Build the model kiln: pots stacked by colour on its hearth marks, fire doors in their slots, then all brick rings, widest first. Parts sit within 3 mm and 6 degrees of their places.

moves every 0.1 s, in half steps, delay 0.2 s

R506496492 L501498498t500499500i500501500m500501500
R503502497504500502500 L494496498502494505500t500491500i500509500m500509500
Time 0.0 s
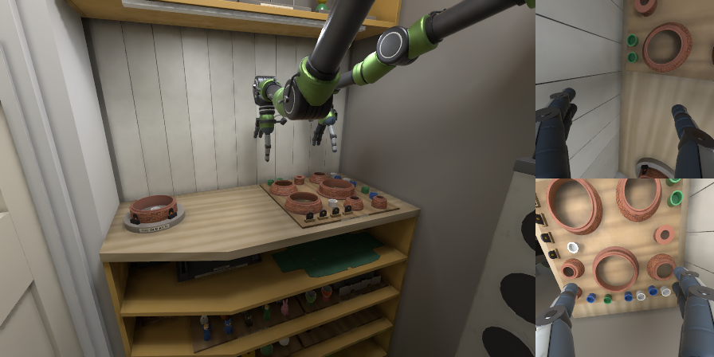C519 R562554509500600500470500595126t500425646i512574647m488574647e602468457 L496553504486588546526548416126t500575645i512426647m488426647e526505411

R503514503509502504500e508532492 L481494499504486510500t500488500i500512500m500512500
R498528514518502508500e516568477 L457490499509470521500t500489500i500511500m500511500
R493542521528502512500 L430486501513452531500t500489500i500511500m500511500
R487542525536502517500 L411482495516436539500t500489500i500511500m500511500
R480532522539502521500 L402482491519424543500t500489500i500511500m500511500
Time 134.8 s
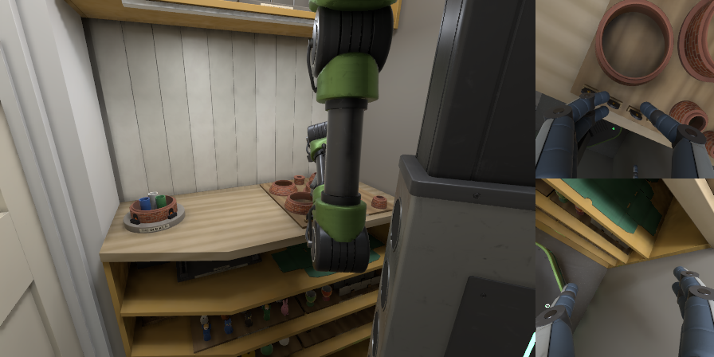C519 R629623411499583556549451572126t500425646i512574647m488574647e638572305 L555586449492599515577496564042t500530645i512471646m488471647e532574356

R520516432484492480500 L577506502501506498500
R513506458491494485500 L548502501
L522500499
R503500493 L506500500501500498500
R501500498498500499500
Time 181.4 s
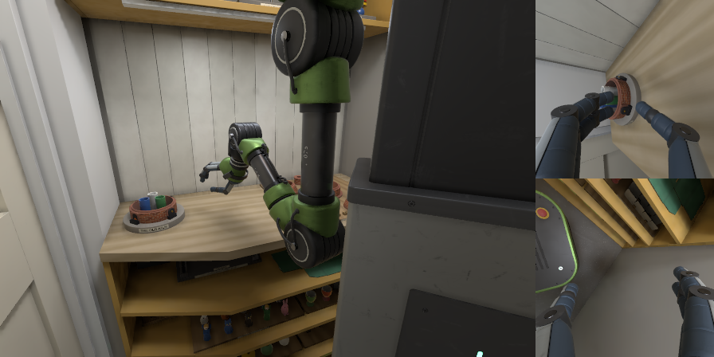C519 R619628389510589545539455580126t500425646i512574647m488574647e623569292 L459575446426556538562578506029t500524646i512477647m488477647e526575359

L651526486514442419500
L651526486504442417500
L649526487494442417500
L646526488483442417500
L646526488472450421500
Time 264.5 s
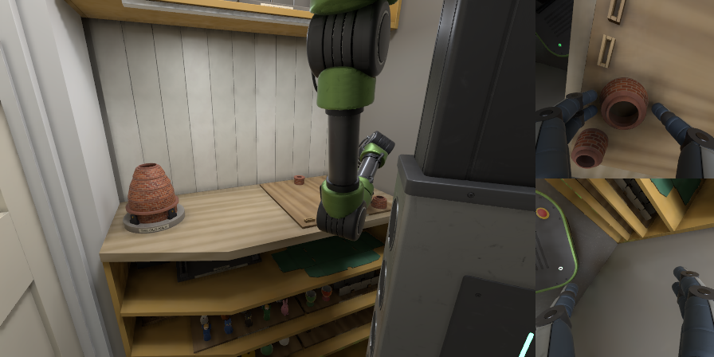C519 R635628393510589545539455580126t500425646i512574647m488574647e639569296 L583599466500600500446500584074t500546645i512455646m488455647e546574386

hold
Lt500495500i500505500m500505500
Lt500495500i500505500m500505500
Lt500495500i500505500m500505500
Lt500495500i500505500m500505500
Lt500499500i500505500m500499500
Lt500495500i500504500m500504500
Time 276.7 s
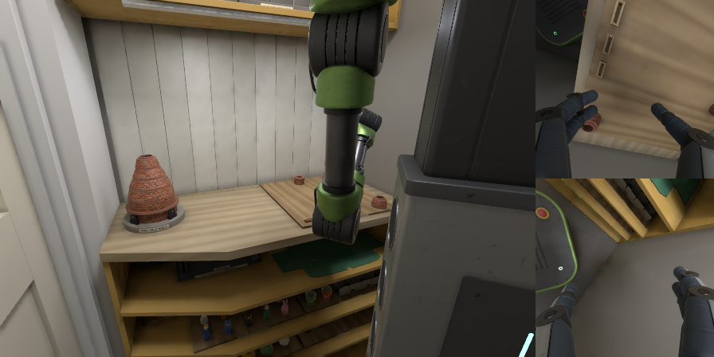C519 R635628393510589545539455580126t500425646i512574647m488574647e639569296 L575579465508599511442495582073t500545645i512456646m488455646e544574384

L627530512491520507500
L619528511490518509500
L605524508490516509500
L578518505491512507500
L553512503493508506500
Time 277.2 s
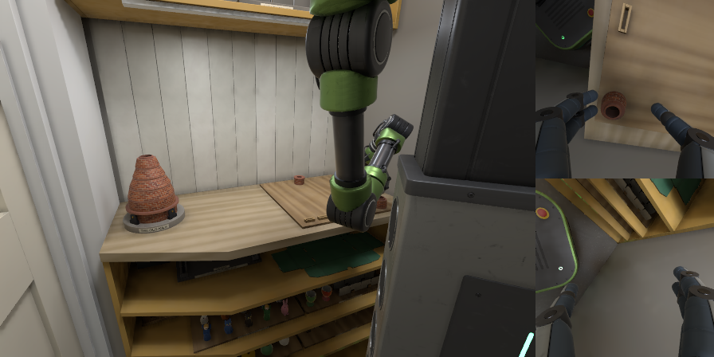C519 R635628393510589545539455580126t500425646i512574647m488574647e639569296 L602586467502600503454498589073t500545645i512456646m488455646e556571394

L527506503
hold
hold
hold
hold
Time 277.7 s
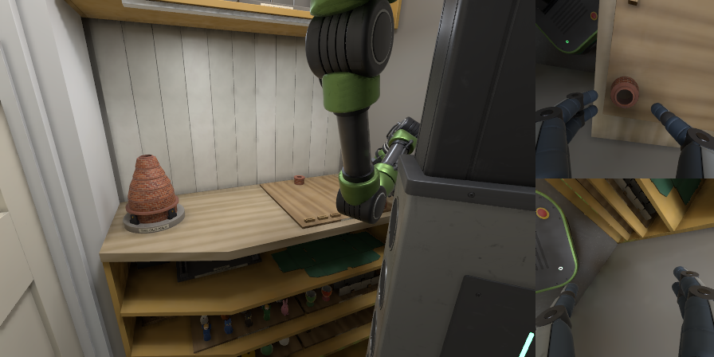C519 R635628393510589545539455580126t500425646i512574647m488574647e639569296 L609587468500600500458500591073t500545645i512456646m488455646e561569397

hold
L496498498
hold
L496500498
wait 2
L498498499
hold
Lt500498500i500501500m500501500
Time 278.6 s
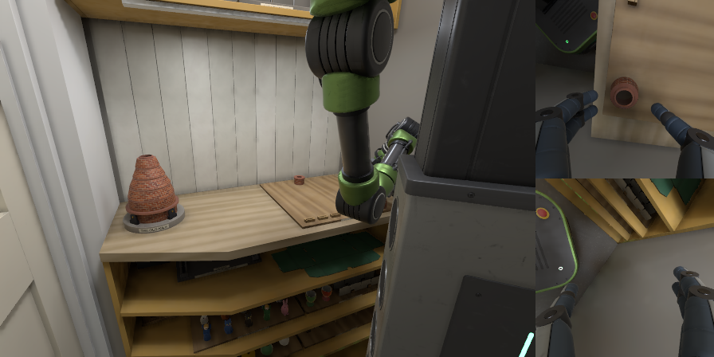C519 R635628393510589545539455580126t500425646i512574647m488574647e639569296 L609587468500600500458500591073t500545645i512456646m488455646e561569397

Lt500492500i500506500m500506500
Lt500496500i500504500m500504500
Lt500493500i500505500m500505500
Lt500486498i500511499m500511499
Lt500501500i500501500m500501500
Lt500504501
hold
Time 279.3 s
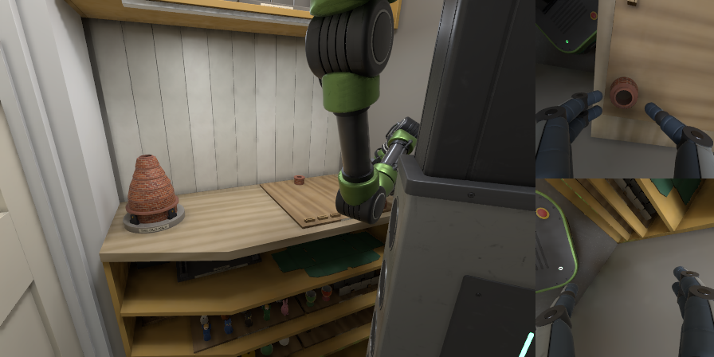C519 R635628393510589545539455580126t500425646i512574647m488574647e639569296 L609587468500600500458500591051t500533644i512465646m488465646e561569397

hold
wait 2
L498518499
L499536497
L497552497
L497554497
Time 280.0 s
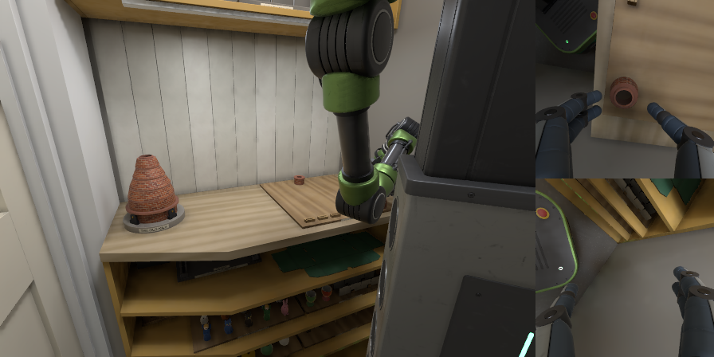C519 R635628393510589545539455580126t500425646i512574647m488574647e639569296 L609589468500600500458500591062t500540646i512461646m488461646e560569396

L498544499
L498530499
hold
L499506497
hold
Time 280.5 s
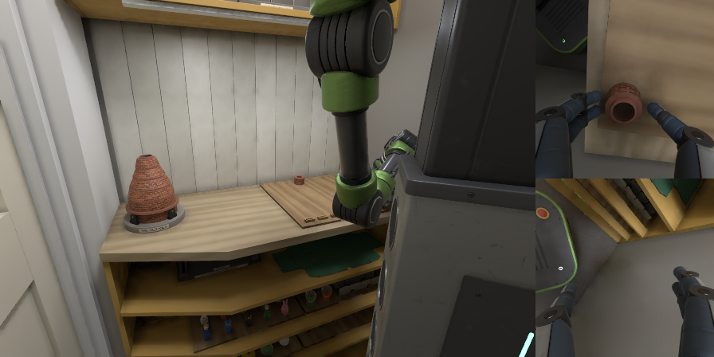C519 R635628393510589545539455580126t500425646i512574647m488574647e639569296 L608598468500600500458500591062t500540646i512461646m488461646e558570394

hold
hold
Lt500495500i500505500m500505500
hold
Lt500495500i500505500m500505500
Lt500495500i500505500m500505500
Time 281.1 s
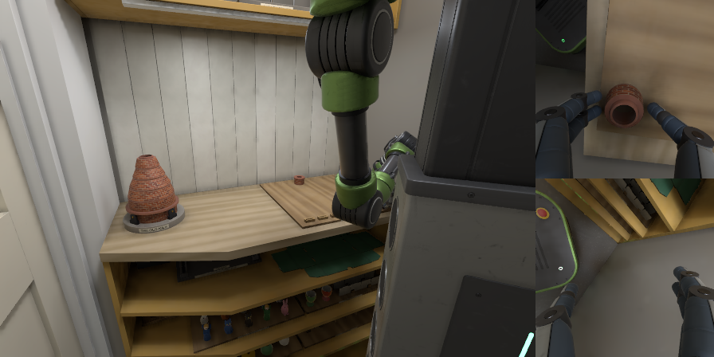C519 R635628393510589545539455580126t500425646i512574647m488574647e639569296 L608599468500600500458500591059t500538646i512463646m488462646e558570394

Lt500495500i500505500m500505500
Lt500495500i500505500m500505500
Lt500498500i500505500m500505500
Lt500495499i500503500m500503500
Lt500485496i500510498m500511498
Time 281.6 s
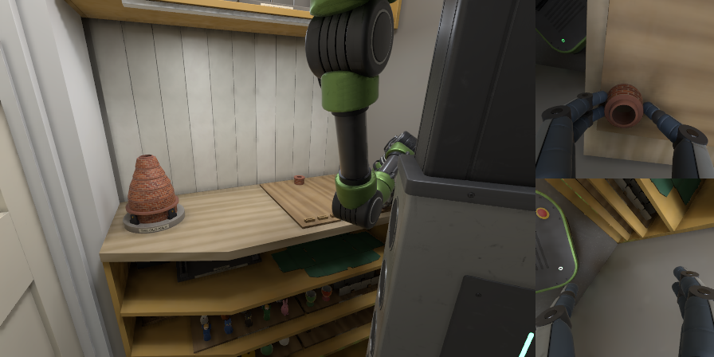C519 R635628393510589545539455580126t500425646i512574647m488574647e639569296 L608599468500600500458500591047t500533646i512469647m488469647e558570394

Lt500475491i500517495m500518495
L498492499t500473490i500520494m500520494
L498480499i500521494m500522494
L484462497504498495500t500475492
L457448495511494489500
L424442490514488487500
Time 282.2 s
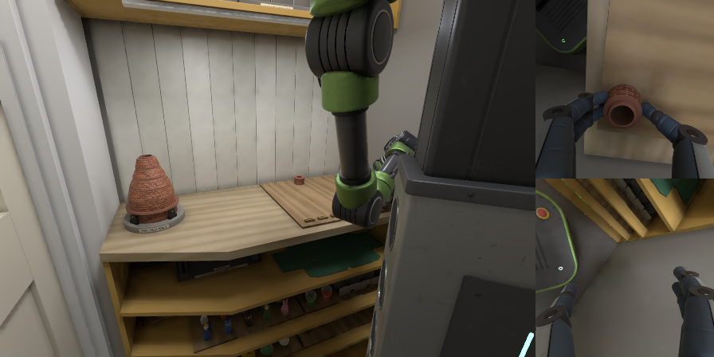C519 R635628393510589545539455580126t500425646i512574647m488574647e639569296 L608597468500600500458500591043t500529644i512470646m488468647e558570394

L395446486514484487500
L377452487512482488500
L371458487510482491500
L371460487508480492500
L371460487506480496500
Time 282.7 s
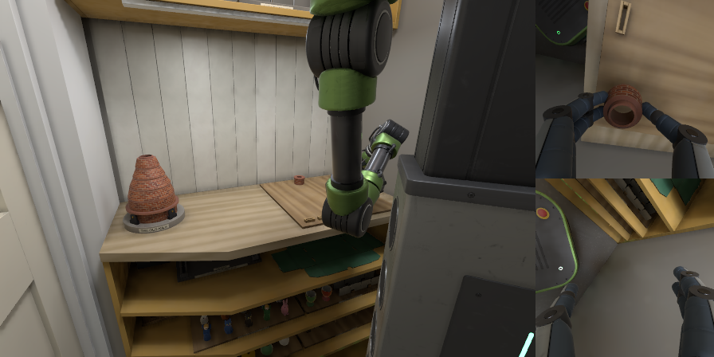C519 R635628393510589545539455580126t500425646i512574647m488574647e639569296 L590586466509599510449496586043t500529644i512470646m488468647e546574385

L371460487503478497500
L369460486503476499500
L369460486501474498500
L371460487501472498500
L371458487501470498500
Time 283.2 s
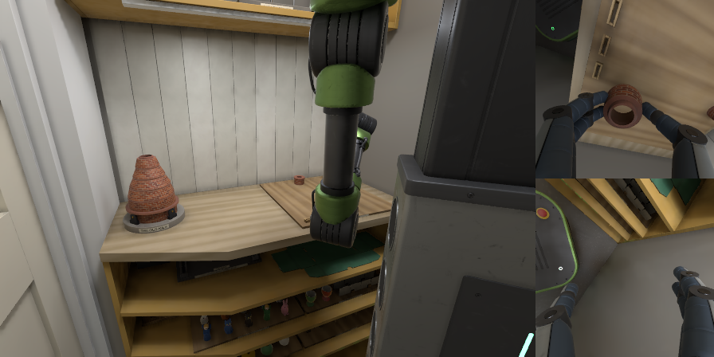C519 R635628393510589545539455580126t500425646i512574647m488574647e639569296 L559577464511598516434495575043t500529644i512470646m488468647e538575378

L371458487502470501500
L371460487502470501500
L371460487504470502500
L371460487504470502500
L370458489505470504500
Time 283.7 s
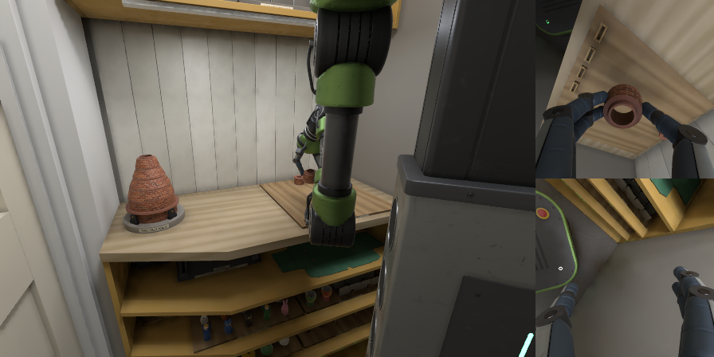C519 R635628393510589545539455580126t500425646i512574647m488574647e639569296 L533569462509598518420496560043t500529644i512470646m488468647e537575379

L370460489504470506500
L370458489506472507500
L371460487506474507500
L371458487505476509500
L373458488504478510500
